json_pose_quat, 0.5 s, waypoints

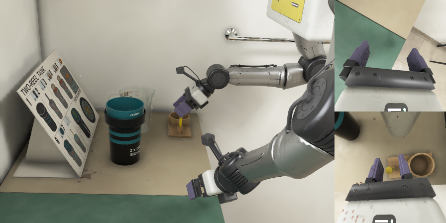R 309 -255 102, 71 -3 -71, -4 -100 0, 39. L 279 187 84, 20 -67 -71, -96 -28 0, 94. Base. Camera 475 973 637, -9 -91 -40, -100 8 4
{"right": {"position": [0.309, -0.255, 0.102], "rotation": [0.006, 0.924, -0.020, 0.382], "gripper": 0.039}, "left": {"position": [0.279, 0.187, 0.084], "rotation": [0.227, 0.741, -0.554, 0.305], "gripper": 0.094}, "base": [0.000, 0.000, 0.000]}

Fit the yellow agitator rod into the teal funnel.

{"right": {"position": [0.309, -0.256, 0.102], "gripper": 0.000}, "left": {"position": [0.279, 0.188, 0.084]}}
